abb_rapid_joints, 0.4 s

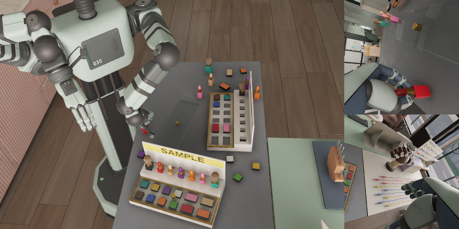R joints 155 39 62 114 73 -16 -19, 462 -189 449, 0 0 -100, 100 0 0, 81, tips 13 -10 103, 18 89 104, 3 90 105, -11 90 102. L joints 95 -11 51 99 65 -39 123, 246 44 53, -33 -18 -93, 48 -88 0, 10, tips 12 -28 104, 20 -51 105, 5 -51 105, -8 -34 53. Torso joints 817. Base. Camera 1184 -269 1120, -62 30 -72, 52 85 -10
T_ROB_R: MoveAbsJ [155.4,39.4,62.5,113.6,73.4,-16.3,-18.6], vmax, fine, tool0;
T_ROB_R: g_MoveTo 80.6;
T_ROB_R: Set_thumb [12.5,-10.3,103.3];
T_ROB_R: Set_index [17.8,89.0,104.3];
T_ROB_R: Set_middle [3.3,89.6,105.3];
T_ROB_R: Set_ring [-10.6,89.9,102.2];
T_ROB_L: MoveAbsJ [94.9,-10.5,50.9,98.6,65.1,-39.0,122.9], vmax, fine, tool0;
T_ROB_L: g_MoveTo 10.5;
T_ROB_L: Set_thumb [12.5,-28.0,103.7];
T_ROB_L: Set_index [19.8,-51.1,105.1];
T_ROB_L: Set_middle [5.1,-51.2,104.7];
T_ROB_L: Set_ring [-8.3,-33.7,52.6];
Set_torso [816.8];
Set_base [0.0,0.0,0.0];

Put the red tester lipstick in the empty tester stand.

T_ROB_L: MoveAbsJ [103.2,-12.9,50.4,103.9,67.8,-40.9,113.0], vmax, fine, tool0;
T_ROB_L: g_MoveTo 0.0;
T_ROB_L: Set_thumb [13.6,-36.0,102.0];
T_ROB_L: Set_index [18.8,-46.1,104.1];
T_ROB_L: Set_middle [5.1,-46.9,103.6];
T_ROB_L: Set_ring [-8.3,-33.8,49.5];
Set_base [-0.1,0.1,0.0];
